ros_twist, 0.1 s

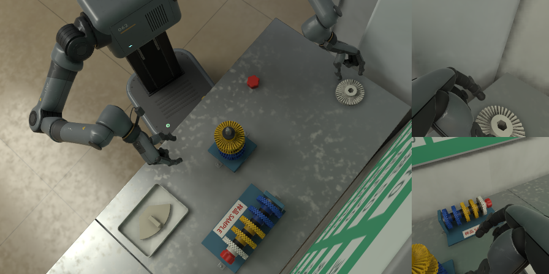R 535 -153 234, 21 67 -71, 91 -39 -9, 37, tips 17 9 124, 27 82 125, 6 44 74, -13 40 66. L 612 516 73, 64 -26 -72, -29 -95 9, 37, tips 17 -10 123, 27 -83 125, 6 -44 75, -13 -40 67. Base. Camera 978 -137 1534, -31 7 -95, 55 82 -12

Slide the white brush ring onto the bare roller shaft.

right_twist: {linear: {x: 0.000, y: 0.000, z: 0.000}, angular: {x: 0.00, y: 0.00, z: 0.00}}
right_gripper: {position: 0.037}
right_thumb: {thumb_x: 0.000, thumb_y: 0.000, thumb_z: 0.000}
right_index: {index_x: 0.000, index_y: 0.000, index_z: 0.000}
right_middle: {middle_x: 0.000, middle_y: 0.000, middle_z: 0.000}
right_ring: {ring_x: 0.000, ring_y: 0.000, ring_z: 0.000}
left_twist: {linear: {x: 0.065, y: -0.030, z: -0.041}, angular: {x: 0.00, y: 0.00, z: 0.00}}
left_gripper: {position: 0.037}
left_thumb: {thumb_x: 0.000, thumb_y: 0.000, thumb_z: 0.000}
left_index: {index_x: 0.000, index_y: 0.000, index_z: 0.000}
left_middle: {middle_x: 0.000, middle_y: 0.000, middle_z: 0.000}
left_ring: {ring_x: 0.000, ring_y: 0.000, ring_z: 0.000}
cmd_vel: {linear: {x: 0.000, y: 0.000}, angular: {z: 0.00}}
